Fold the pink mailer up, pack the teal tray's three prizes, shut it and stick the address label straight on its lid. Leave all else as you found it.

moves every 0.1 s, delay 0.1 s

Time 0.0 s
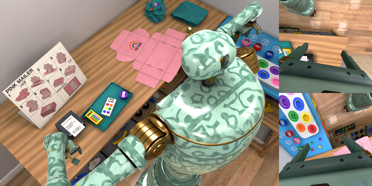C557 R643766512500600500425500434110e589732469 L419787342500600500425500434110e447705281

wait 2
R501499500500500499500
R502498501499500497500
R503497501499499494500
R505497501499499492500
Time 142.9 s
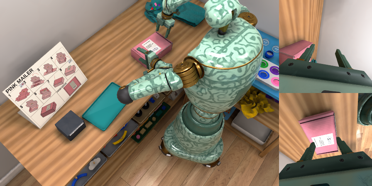C557 R537792555485598490569503428070e613730585 L498789508432521570486402515070e483768420

R536487524
R534488523
R522493514
R509498505
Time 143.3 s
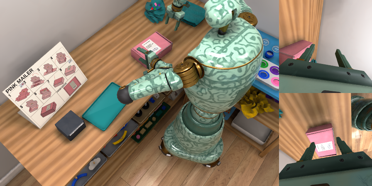C557 R553786565485598490569503428070e632727589 L498789508432521570486402515070e483768419

hold
hold
hold
hold
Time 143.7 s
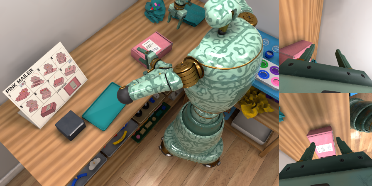C557 R554786566485598490569503428070e632727589 L498789507432521570486402515070e483768420

hold
hold
hold
hold
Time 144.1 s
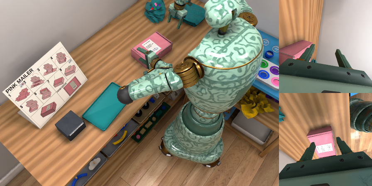C557 R554786566485598490569503428070e632727589 L498789508432521570486402515070e483768420

hold
hold
hold
hold
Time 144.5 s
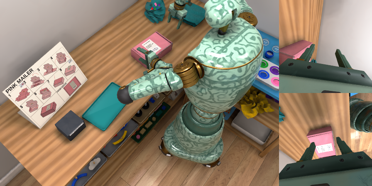C557 R554786566485598490569503428070e632727589 L498789508432521570486402515070e483768420

done
